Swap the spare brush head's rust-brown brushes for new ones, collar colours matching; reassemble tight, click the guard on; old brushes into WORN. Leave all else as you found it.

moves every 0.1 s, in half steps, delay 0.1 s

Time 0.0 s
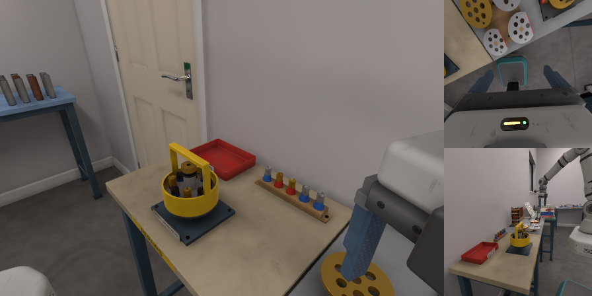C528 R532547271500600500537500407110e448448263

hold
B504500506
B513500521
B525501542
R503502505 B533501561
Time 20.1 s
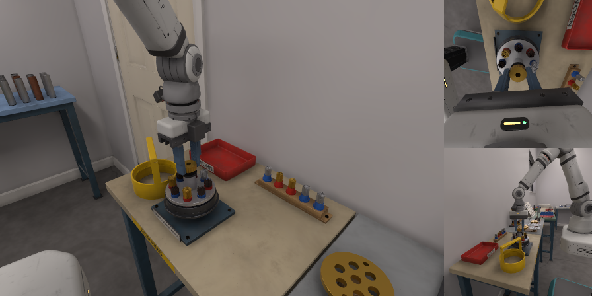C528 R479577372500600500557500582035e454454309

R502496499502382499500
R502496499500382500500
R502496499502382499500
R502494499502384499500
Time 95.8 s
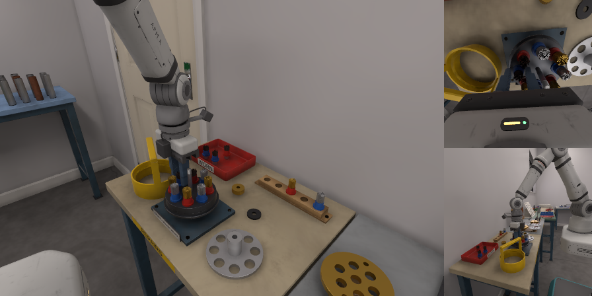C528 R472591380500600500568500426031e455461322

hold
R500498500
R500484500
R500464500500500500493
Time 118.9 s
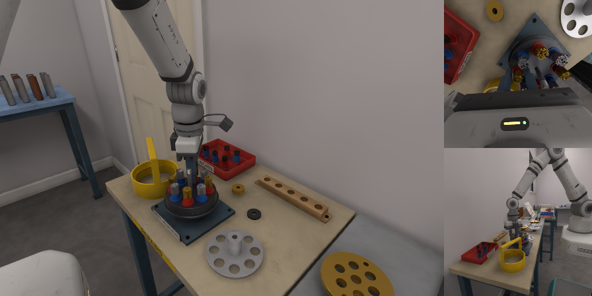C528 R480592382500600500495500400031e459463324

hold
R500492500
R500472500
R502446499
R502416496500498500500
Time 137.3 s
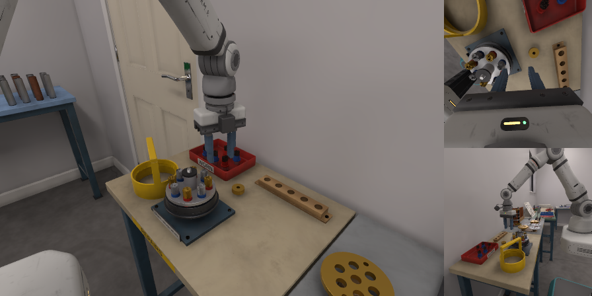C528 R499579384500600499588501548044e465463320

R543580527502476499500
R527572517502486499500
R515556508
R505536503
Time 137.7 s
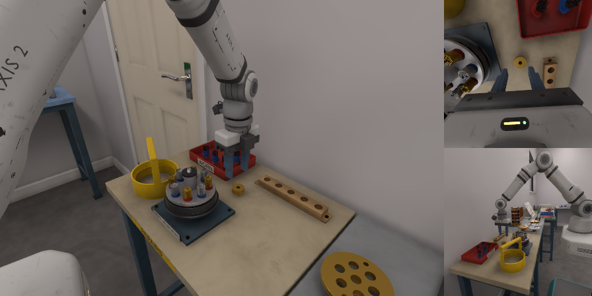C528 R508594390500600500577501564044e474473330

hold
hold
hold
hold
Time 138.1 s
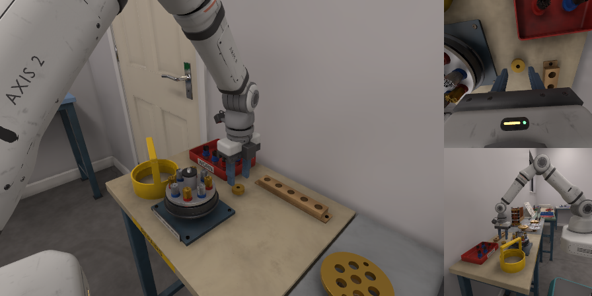C528 R509599390500600500576500565044e475476332

R498512501
R500526503
R500538503
R500540500
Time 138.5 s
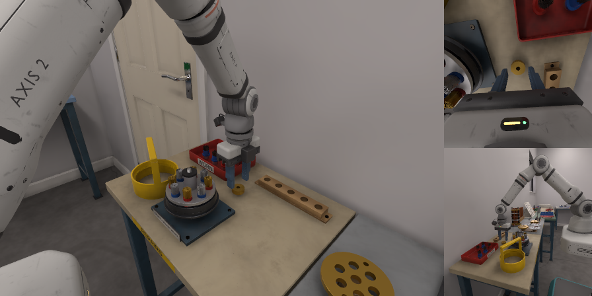C528 R509601391500600500576500565044e476477333

R499534498
R500524500
R500512500
hold
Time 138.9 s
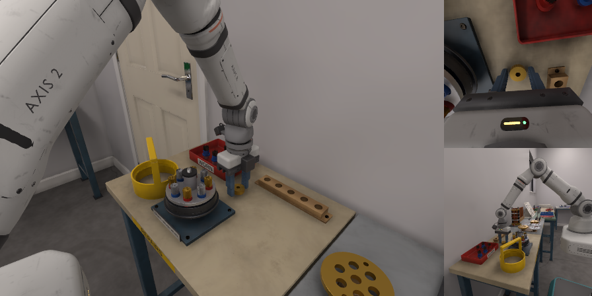C528 R509609391500600500576500565044e477481336

R500500500
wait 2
R500498500500498500487
hold
R500500500500500500500
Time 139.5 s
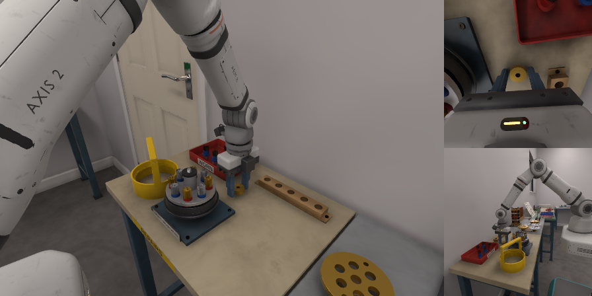C528 R509609391500600500576500565044e478481336

hold
hold
hold
R499490498500500500494
R499470498500498500500
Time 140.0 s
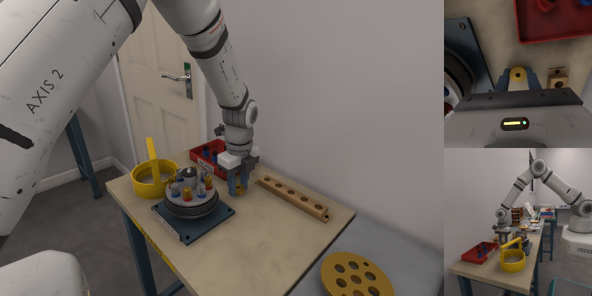C528 R509609391500600500576500565035e478481336

R493442495500492500500
R484418490500482500500
R473408483500466500500
R462410477500448500500
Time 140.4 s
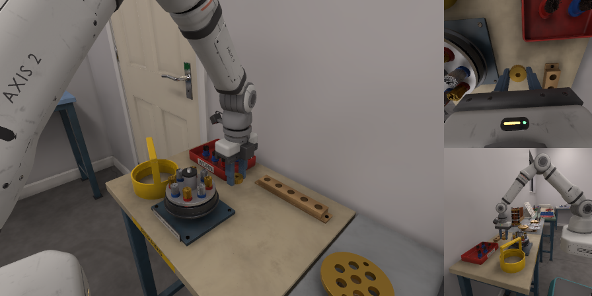C528 R507596389500600500570500571035e474475332

R457424473500434500500
R457438473500426500500
R460452474497424500500
R464462475497422500500
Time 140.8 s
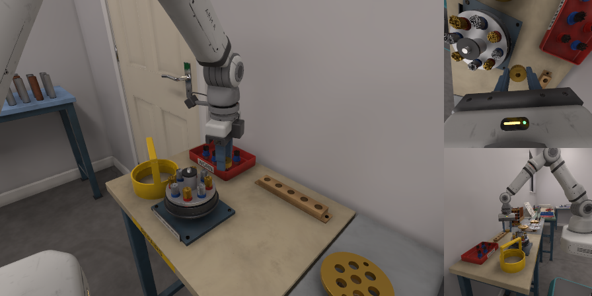C528 R499582384500600500530499595035e466464322

R465468477500422500500
R464472478500422500500
R462474477500422500500
R461478475500420500500
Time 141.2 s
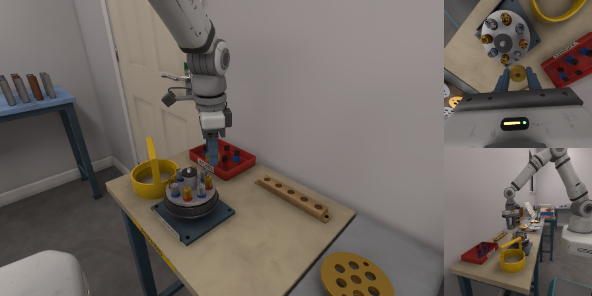C528 R492576380500600500477500597035e461459315

R460482474500422500500
R456486472498422501500
R457496473498434501500
R466508478500454500500
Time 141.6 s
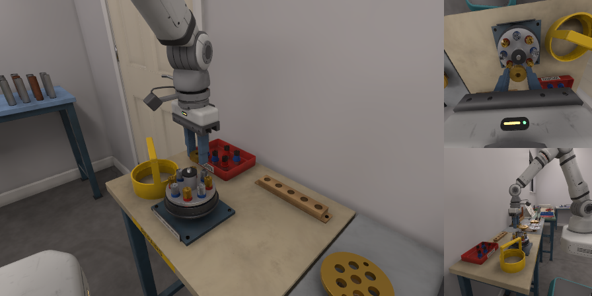C528 R483572374500600500429500571035e456454309

R479512487500474500500
R491508495
hold
hold
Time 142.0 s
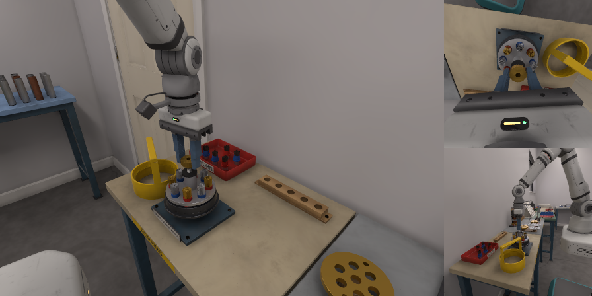C528 R479574372500600500419500558035e454453307

hold
R499502498
R500506497
R499512498
R500514500
R500510500
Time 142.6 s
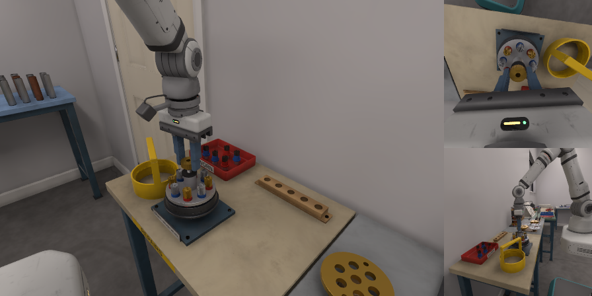C528 R479576372500600500419500558035e454454308

hold
hold
R500504500500546500500
R500504500500592500500
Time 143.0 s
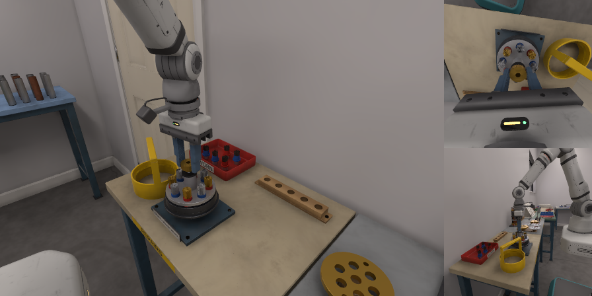C528 R479576372500600500420500560035e454454309

R500504500500616500500
R500504500500618500500
R502504499500620500500
R502504499500622500500
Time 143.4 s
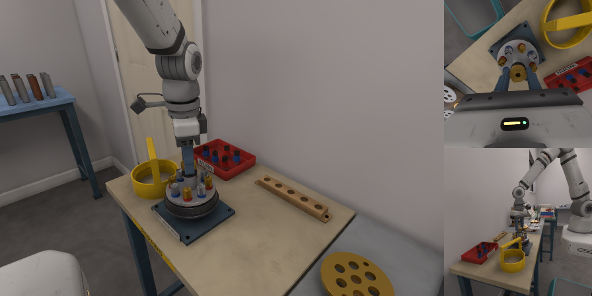C528 R479576372500600500486500599035e454454309

R502504499500622500500
R502504499500620500500
R502504499500620500500
R502504499500620500500
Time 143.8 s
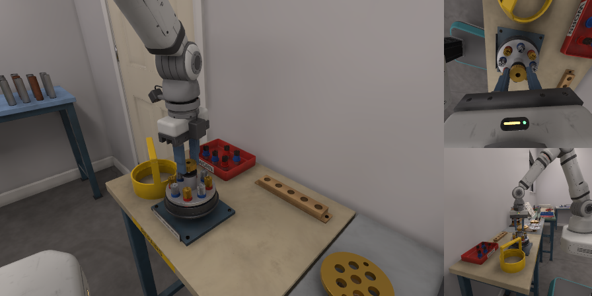C528 R479577372500600500563500577035e454454309

R502504499500620500500
R500504497500620500500
R500504497500620500500
R500504497500620500500
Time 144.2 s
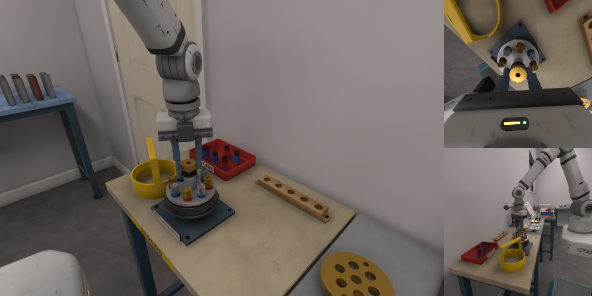C528 R479577372500600500600500506035e454454309

R500504497500620500500
R500504497500622500500
R499502498500622500500
R499502498500620500500
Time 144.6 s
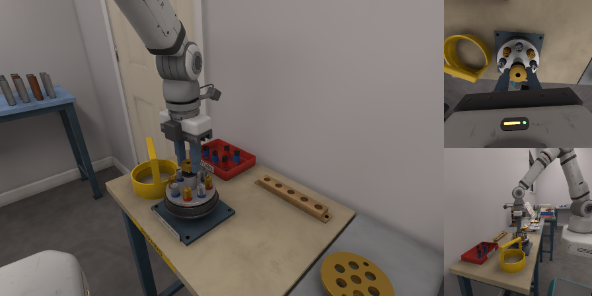C528 R479577372500600500571500430035e454454309

R499502498501620502500
R499500498501620502500
R499500498500620500500
R499500498500620500500
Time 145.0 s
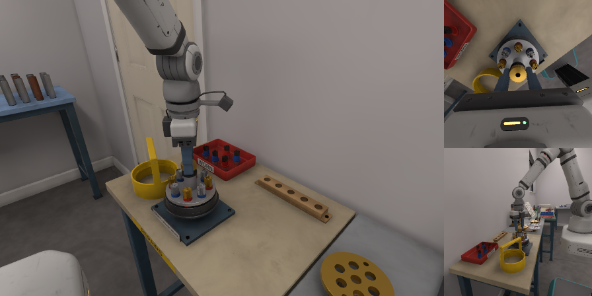C528 R479577372500600500496500400035e454454309

R499498498501620502500
R499498498501620502500
R500498500500618500500
R500496500500618500500
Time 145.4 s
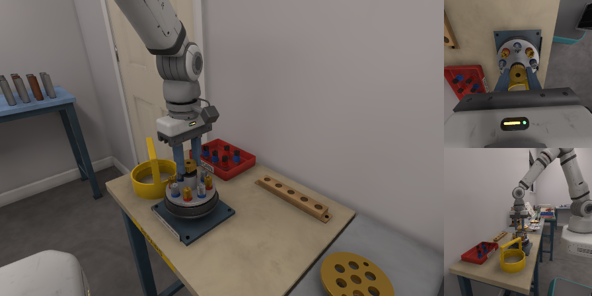C528 R479577372500600500424500435035e454454309

R500496500500618500500
R500496500500612500500
R500496500500574500500
hold
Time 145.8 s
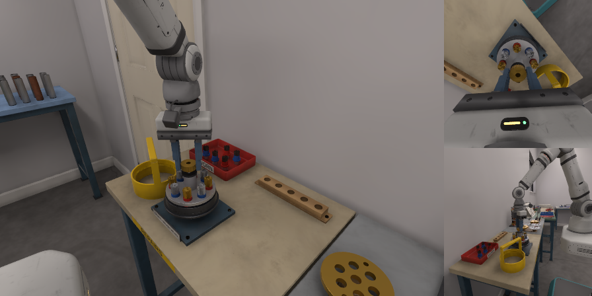C528 R479577372500600500400500508035e454454309

hold
hold
R500498500
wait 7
R500498500500492500510
R500498500500478500508
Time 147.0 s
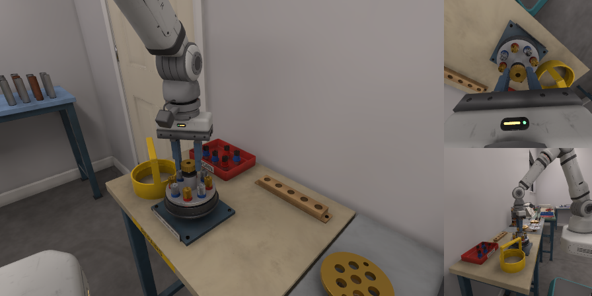C528 R479577372500600500401500513035e454454309

R500498500500442500500
R500498500500406500500
R500500500500386500500
R500500500500384500500
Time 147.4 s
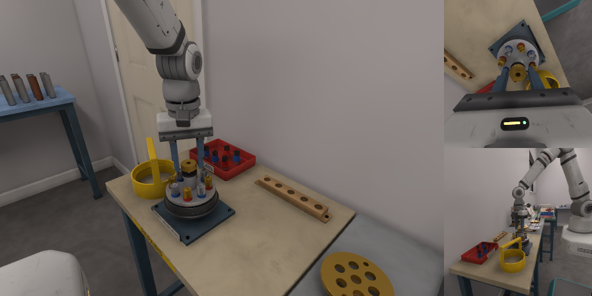C528 R479576372500600500403500477043e454454309

R499500498500384500500
R499500498500382500500
R500500500500382500500
R500500500500382500500
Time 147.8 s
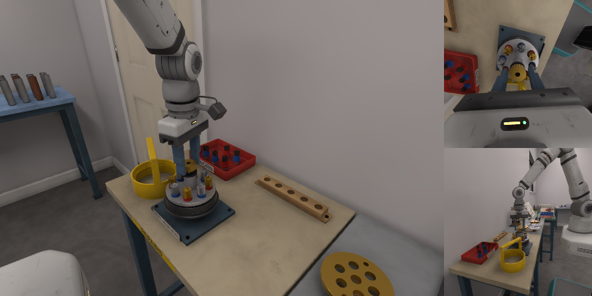C528 R479576372500600500460500409043e454454308

R500500500500384500500
R500500500500384500500
R500500500500384500500
R500500500500382500500
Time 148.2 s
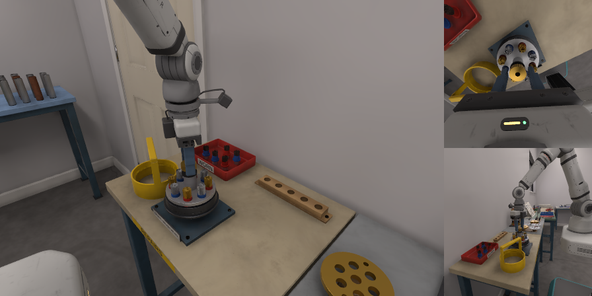C528 R479577372500600500539500408043e454454309

R500500500500382500500
R500500500499382498500
R500500500499384498500
R500500500500384500500
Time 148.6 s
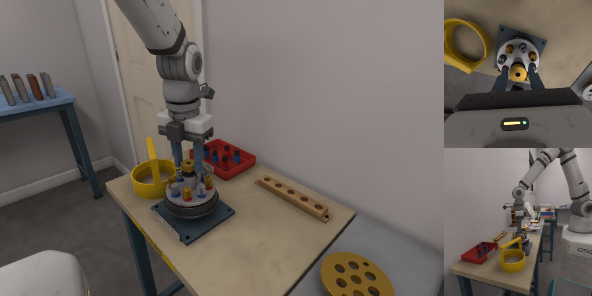C528 R479577372500600500594500465043e454454309

R500500500500382500500
R500500500500382500500
R500500500500382500500
R500500500500384500500
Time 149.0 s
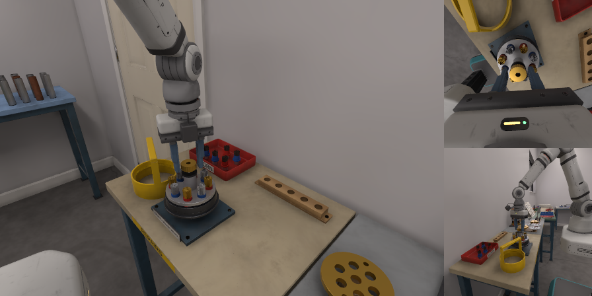C528 R479577372500600500589500545043e454454309

R502500499502384499500
R499500498502382499500
R499500498500382500500
R500500500500382500500
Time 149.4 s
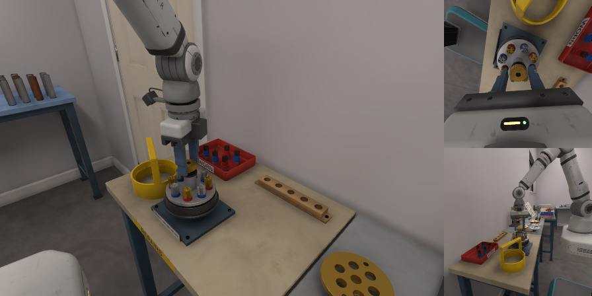C528 R479577371500600500528500596043e454454309

R501500502500384500500
R500500500500384500500
R500500500499384498500
R500500500502392499487
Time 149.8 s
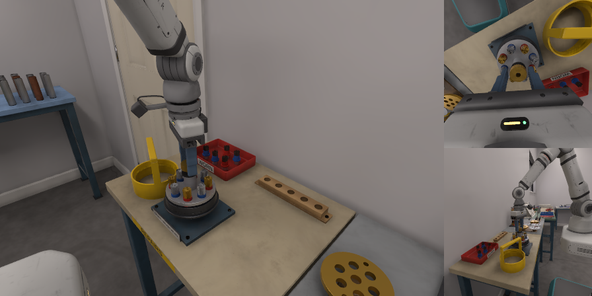C528 R479577372500600500450500587043e454454309

R500498500500436500500
R500498500500492500500
R500500500500552500500
R500500500500594500500
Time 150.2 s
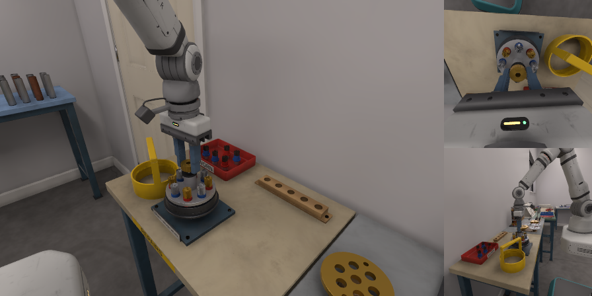C528 R479577372500600500423500564035e454454309

R500500500500614500500
R500500500500618500495
R500500500500618500500
R500500500500618500500
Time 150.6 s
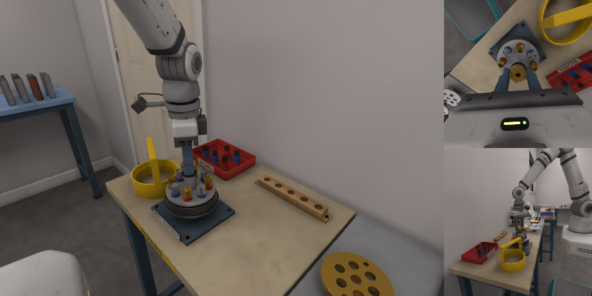C528 R479577372500600500494500600035e454454309

R502500499500618500500
R502502499500616500500
R502502499500616500500
R502502499500618500500
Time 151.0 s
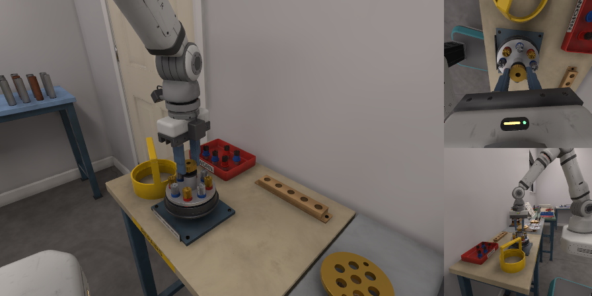C528 R479577372500600500568500573035e454454309

R502502499500618500500
R502502499500618500500
R502502499500618500500
R502502499500618500500
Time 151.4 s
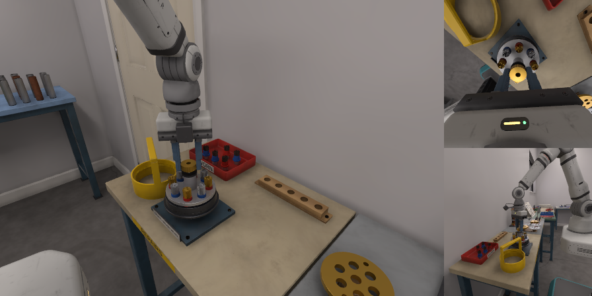C528 R479577372500600500600500500035e454454309

R500502500500616500500
R500502500500616500500
R500502500502618499500
R500502500502618499500
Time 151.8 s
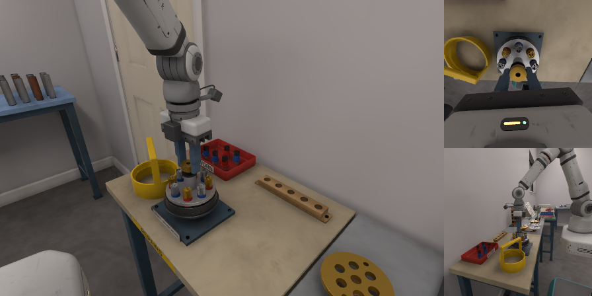C528 R479577372500600500569500427035e454454309

R500502500500618500500
R500502500501618502500
R500502500501618502500
R500500500501616502500
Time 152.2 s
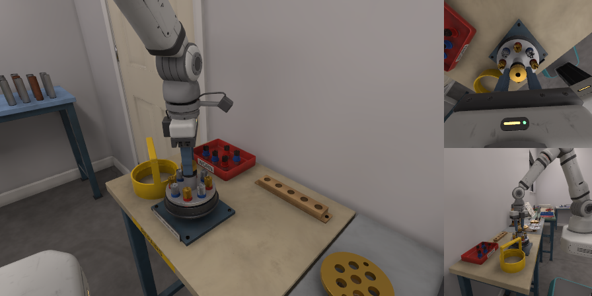C528 R479577372500600500504500400035e454454309

R500500500500616500500
R500500500500618500500
R500500500500618500500
R500500500500618500500
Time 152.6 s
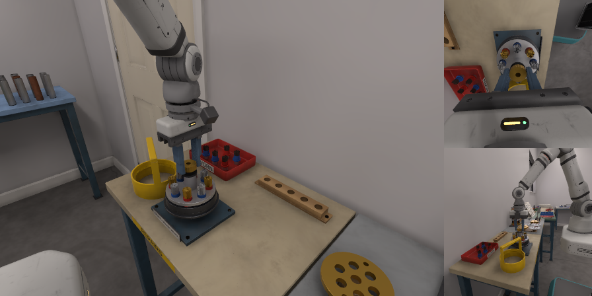C528 R479577372500600500423500436035e454454309

R500500500500618500500
R500500500500610500500
R500500500500572500500
hold
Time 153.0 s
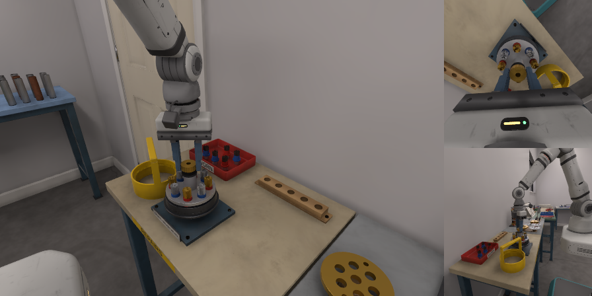C528 R479577372500600500400500508035e454454309

hold
hold
R500500500500492500510
R500500500500476500508
R500500500500440500500
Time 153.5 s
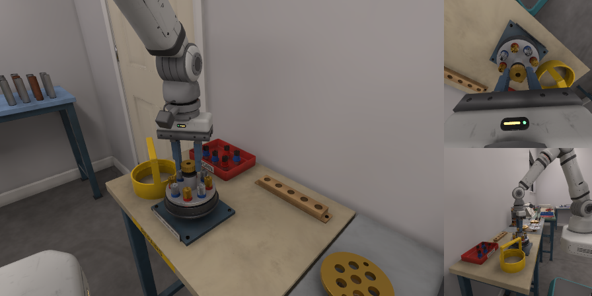C528 R479577372500600500401500512035e454454309

R500500500500406500500
R500500500500388500500
R500500500500384500500
R500500500500384500500
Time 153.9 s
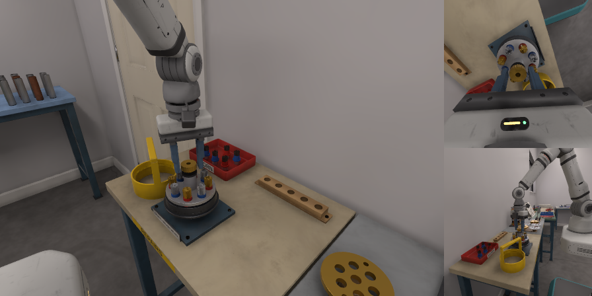C528 R479577372500600500406500467043e454454309

R500500500500382500500
R500500500500382500500
R500500500500382500500
R500500500500384500500
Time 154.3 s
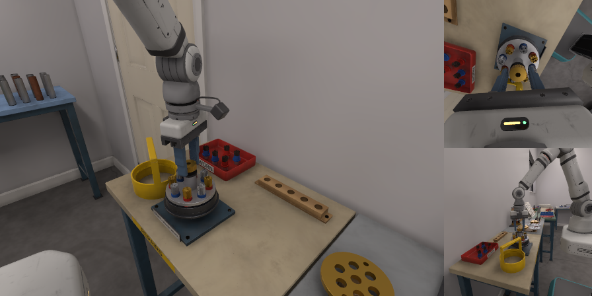C528 R479577372500600500469500405043e454454309

R500500500500384500500
R500500500500384500500
R500498500500382500500
R500498500500382500500
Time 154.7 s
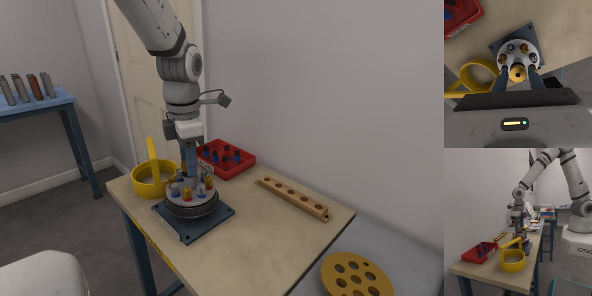C528 R479577372500600500548500412043e454454309

R500500500500382500500
R500500500499384498500
R500500500499384498500
R500500500500382500500
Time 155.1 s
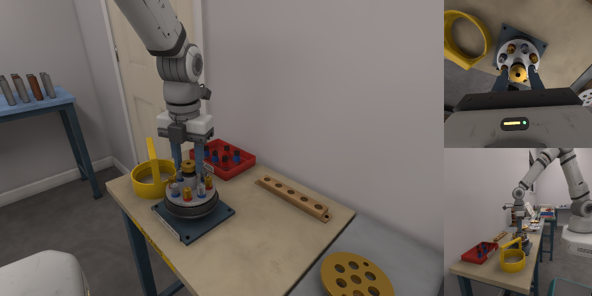C528 R479577372500600500597500475043e454454309

R500500500500382500500
R500500500500382500500
R499498498500384500500
R500500500500384500500
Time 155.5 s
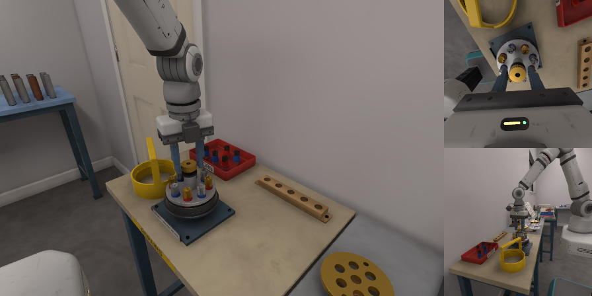C528 R479577372500600500589500545043e454454309

R500500500500384500500
R500500500502382499500
R500498500502382499500
R502498499500382500500
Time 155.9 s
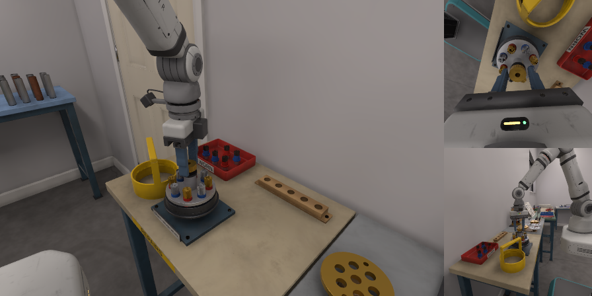C528 R479577372500600500519500598043e454454309

R500500500500384500500
R500502500500384500500
R499500498500392500488
R500498500500436500500
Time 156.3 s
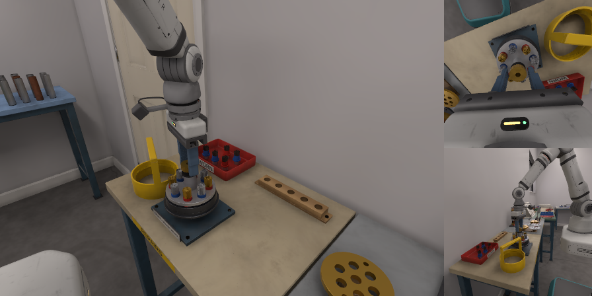C528 R479577372500600500442500581043e454454309

R500500500500492500500
R500500500500552500500
R500500500500594500500
R500500500500614500495
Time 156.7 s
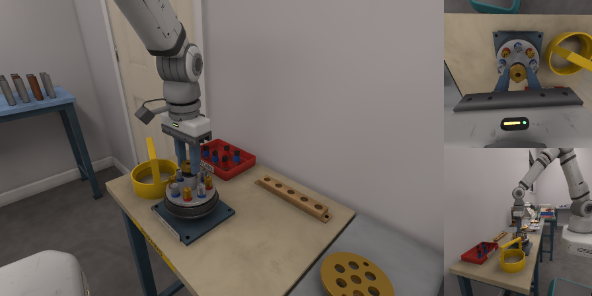C528 R479577372500600500431500572035e454454309

R500500500500618500500
R500500500500618500500
R500500500500618500500
R500500500500616500500
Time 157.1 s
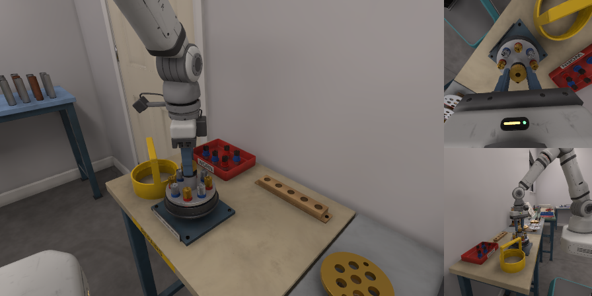C528 R479577372500600500504500600035e454454309

R500500500500616500500
R500500500500618500500
R500500500500618500500
R500500500500618500500
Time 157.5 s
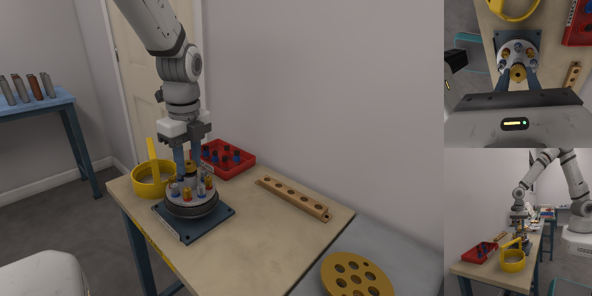C528 R479577372500600500575500566035e454454309

R500500500500616500500
R500500500501616502500
R500500500501618502500
R500500500500618500500
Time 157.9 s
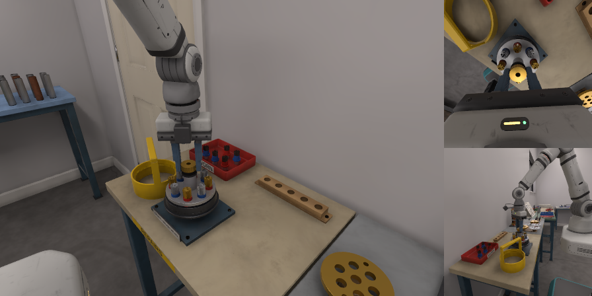C528 R479577372500600500600500491035e454454309

R500500500500618500500
R500500500500618500500
R500500500500618500500
R500500500501616502500
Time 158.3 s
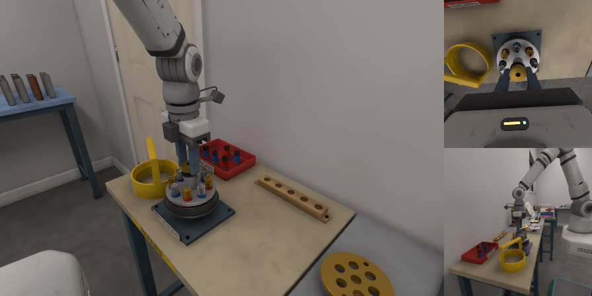C528 R479577372500600500561500421035e454454309

R500500500501616502500
R500500500500618500500
R500500500500618500500
R500500500500618500500
